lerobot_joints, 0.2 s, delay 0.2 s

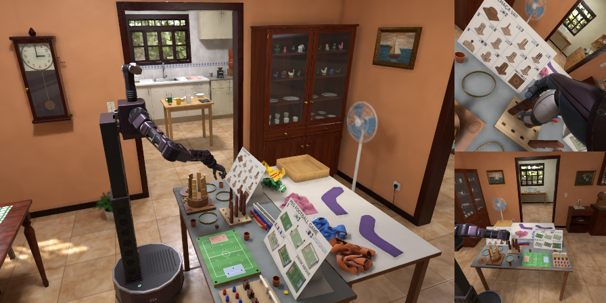R joints 43 59 -72 94 37 -39 51, 505 -272 247, 0 5 -100, 100 5 0, 27, tips 13 19 105, 20 59 105, 5 59 105, -9 34 56, -18 33 50. Torso joints 926. Base. Camera -9 -1904 1127, 31 87 -38, 94 -34 -2
{"j1.pos": 43.3, "j2.pos": 59.4, "j3.pos": -72.4, "j4.pos": 93.9, "j5.pos": 36.9, "j6.pos": -38.8, "j7.pos": 50.9, "grip.pos": 34, "thumb_x.pos": 12.8, "thumb_y.pos": 19.2, "thumb_z.pos": 104.6, "index_x.pos": 19.6, "index_y.pos": 59.2, "index_z.pos": 105.2, "middle_x.pos": 5.3, "middle_y.pos": 59.3, "middle_z.pos": 105.4, "ring_x.pos": -8.6, "ring_y.pos": 33.6, "ring_z.pos": 55.8, "little_x.pos": -18.1, "little_y.pos": 33.2, "little_z.pos": 50.3, "t1.pos": 926.2, "forward.pos": 0.0, "left.pos": 0.0, "turn_left.pos": 0.0}

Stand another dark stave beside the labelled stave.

{"j1.pos": 51.6, "j2.pos": 49.0, "j3.pos": -80.0, "j4.pos": 67.1, "j5.pos": 57.1, "j6.pos": -27.1, "j7.pos": 25.3, "grip.pos": 34, "thumb_x.pos": 12.9, "thumb_y.pos": 18.5, "thumb_z.pos": 104.5, "index_x.pos": 19.8, "index_y.pos": 58.6, "index_z.pos": 104.9, "middle_x.pos": 4.8, "middle_y.pos": 59.1, "middle_z.pos": 104.6, "ring_x.pos": -8.6, "ring_y.pos": 33.6, "ring_z.pos": 55.8, "little_x.pos": -17.8, "little_y.pos": 32.8, "little_z.pos": 50.9, "t1.pos": 927.4, "forward.pos": 0.2, "left.pos": -0.1, "turn_left.pos": 0.0}
